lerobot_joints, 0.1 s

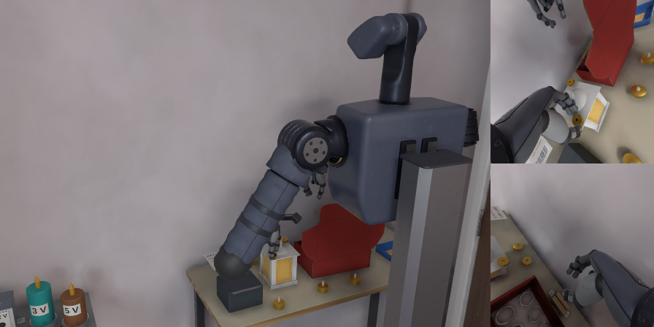R joints 72 38 -96 101 42 -52 56, 555 -84 1041, 0 0 -100, 91 42 0, 29, tips 15 25 125, 24 69 126, 6 69 125, -10 40 66, -21 39 60. L joints -2 34 -31 114 26 -56 5, 407 146 925, -1 -1 -100, -83 56 0, 26, tips 15 -27 124, 24 -68 125, 7 -68 126, -10 -41 64, -21 -39 58. Torso joints 899. Camera -878 737 1721, 88 -34 -33, -36 -93 0
{"right_j1.pos": 71.9, "right_j2.pos": 37.5, "right_j3.pos": -95.7, "right_j4.pos": 101.3, "right_j5.pos": 41.6, "right_j6.pos": -51.6, "right_j7.pos": 55.7, "right_grip.pos": 31, "right_thumb_x.pos": 15.0, "right_thumb_y.pos": 24.5, "right_thumb_z.pos": 124.9, "right_index_x.pos": 24.2, "right_index_y.pos": 68.9, "right_index_z.pos": 125.7, "right_middle_x.pos": 6.1, "right_middle_y.pos": 69.1, "right_middle_z.pos": 125.4, "right_ring_x.pos": -9.8, "right_ring_y.pos": 40.0, "right_ring_z.pos": 66.0, "right_little_x.pos": -21.5, "right_little_y.pos": 38.9, "right_little_z.pos": 59.6, "left_j1.pos": -1.5, "left_j2.pos": 33.9, "left_j3.pos": -30.6, "left_j4.pos": 114.0, "left_j5.pos": 25.6, "left_j6.pos": -56.4, "left_j7.pos": 4.9, "left_grip.pos": 27, "left_thumb_x.pos": 15.2, "left_thumb_y.pos": -26.5, "left_thumb_z.pos": 123.9, "left_index_x.pos": 24.2, "left_index_y.pos": -67.8, "left_index_z.pos": 125.4, "left_middle_x.pos": 6.5, "left_middle_y.pos": -67.9, "left_middle_z.pos": 125.5, "left_ring_x.pos": -9.7, "left_ring_y.pos": -40.8, "left_ring_z.pos": 63.8, "left_little_x.pos": -21.5, "left_little_y.pos": -38.5, "left_little_z.pos": 57.9, "t1.pos": 899.4}

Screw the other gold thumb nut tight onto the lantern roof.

{"right_j1.pos": 71.8, "right_j2.pos": 37.6, "right_j3.pos": -95.7, "right_j4.pos": 101.3, "right_j5.pos": 41.6, "right_j6.pos": -51.5, "right_j7.pos": 55.6, "right_grip.pos": 31, "right_thumb_x.pos": 15.1, "right_thumb_y.pos": 24.5, "right_thumb_z.pos": 124.9, "right_index_x.pos": 24.2, "right_index_y.pos": 68.9, "right_index_z.pos": 125.7, "right_middle_x.pos": 6.0, "right_middle_y.pos": 69.2, "right_middle_z.pos": 125.3, "right_ring_x.pos": -9.9, "right_ring_y.pos": 40.2, "right_ring_z.pos": 65.7, "right_little_x.pos": -21.3, "right_little_y.pos": 38.9, "right_little_z.pos": 59.7, "left_j1.pos": -9.7, "left_j2.pos": 17.9, "left_j3.pos": -24.5, "left_j4.pos": 115.8, "left_j5.pos": -3.9, "left_j6.pos": -65.8, "left_j7.pos": 27.1, "left_grip.pos": 28, "left_thumb_x.pos": 15.1, "left_thumb_y.pos": -26.4, "left_thumb_z.pos": 123.9, "left_index_x.pos": 24.2, "left_index_y.pos": -67.0, "left_index_z.pos": 125.4, "left_middle_x.pos": 6.5, "left_middle_y.pos": -68.0, "left_middle_z.pos": 125.5, "left_ring_x.pos": -9.7, "left_ring_y.pos": -40.8, "left_ring_z.pos": 65.1, "left_little_x.pos": -21.5, "left_little_y.pos": -38.5, "left_little_z.pos": 58.9, "t1.pos": 899.5}
